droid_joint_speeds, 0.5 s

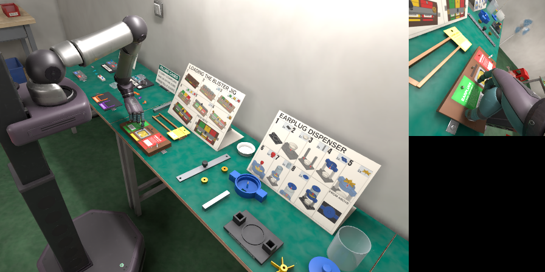R joints -5 80 35 93 105 -72 -7, 414 119 842, -10 1 -100, -1 -100 -1, 52, tips 15 1 124, 15 93 125, 6 43 74, -10 40 66, -22 39 59. Torso joints 863. Base. Camera -114 -956 1683, 54 57 -62, 76 -65 5

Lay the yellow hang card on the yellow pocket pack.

[0.18, -0.16, -0.03, 0.05, -0.04, 0.03, -0.14, 0.46, 0.000, 0.000, 0.000, 0.000, 0.000, 0.000, 0.000, 0.000, 0.000, 0.000, 0.000, 0.000, 0.000, 0.000, 0.000, 0.000, 0.000, 0.000, 0.000]
